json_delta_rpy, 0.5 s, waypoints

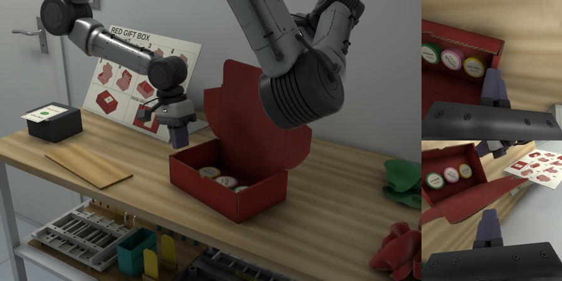R 303 -38 1168, -43 54 -72, -16 75 65, 0. L 97 71 951, 10 -22 -97, -39 89 -24, 0. Base. Camera -171 -1025 1472, 27 87 -42, 95 -30 0

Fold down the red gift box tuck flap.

{"right": {"position": {"x": -53.8, "y": -19.3, "z": -21.2}, "rotation": {"roll": 2.2, "pitch": -4.6, "yaw": -0.1}}, "left": {"position": {"x": 0.0, "y": -0.5, "z": -15.6}, "rotation": {"roll": -0.1, "pitch": 0.0, "yaw": -0.3}}}
